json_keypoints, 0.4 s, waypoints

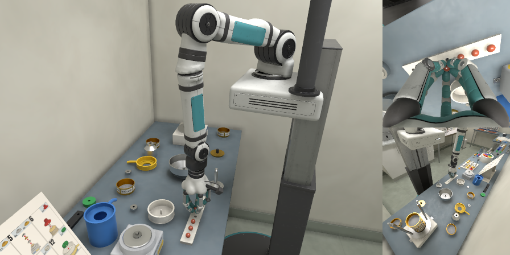R 247 286 53, -1 0 -100, 91 41 0, 13, tips 0 -14 147, 14 -5 148, 9 13 148, -9 11 147, -13 -4 146. Base. Camera -40 1046 749, 34 -85 -41, -92 -38 1
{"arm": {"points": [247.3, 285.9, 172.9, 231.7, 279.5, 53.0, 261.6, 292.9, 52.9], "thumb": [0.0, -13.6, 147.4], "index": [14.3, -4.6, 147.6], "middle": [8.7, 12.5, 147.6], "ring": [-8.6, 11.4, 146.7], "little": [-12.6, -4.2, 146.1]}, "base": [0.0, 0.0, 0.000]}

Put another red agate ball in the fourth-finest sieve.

{"arm": {"points": [259.6, 242.8, 256.1, 250.6, 238.9, 136.0, 269.3, 247.0, 136.1], "thumb": [0.0, -8.1, 144.6], "index": [5.3, -1.6, 143.6], "middle": [4.8, 6.3, 144.3], "ring": [-3.6, 6.4, 143.7], "little": [-8.2, -3.1, 143.7]}, "base": [-0.1, 0.3, 0.000]}
